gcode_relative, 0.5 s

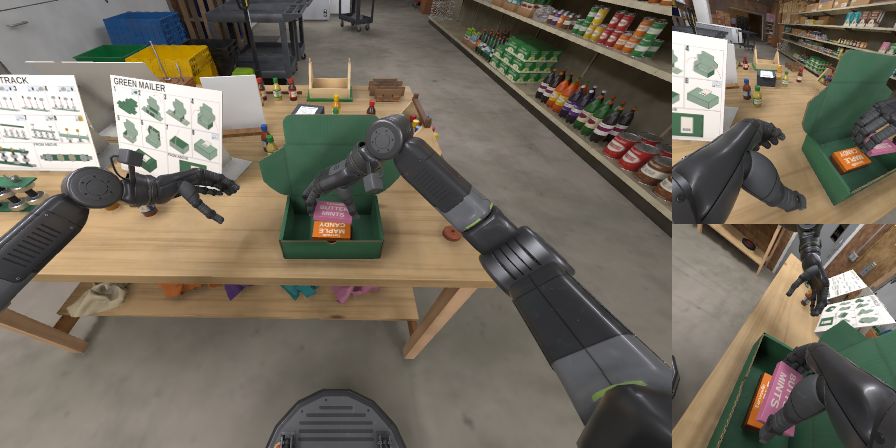R 502 13 962, 0 0 -100, 17 99 0, 88, tips 15 -11 123, 21 91 125, 4 92 125, -12 94 122, -28 88 109. L 515 257 984, -2 -71 -70, -100 6 -3, 86, tips 15 4 124, 21 -97 126, 4 -97 125, -12 -98 122, -28 -96 106. Base. Head 0 46. Camera 93 2 1381, 67 0 -75, 0 -100 0

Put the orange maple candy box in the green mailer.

T1 G91 G1 X10.1 Y5.7 Z-25.9 A0.1 B1.0 C6.5 S72.7
T2 G91 G1 X0.2 Y0.3 Z0.4 A0.0 B0.0 C0.0 S86.3
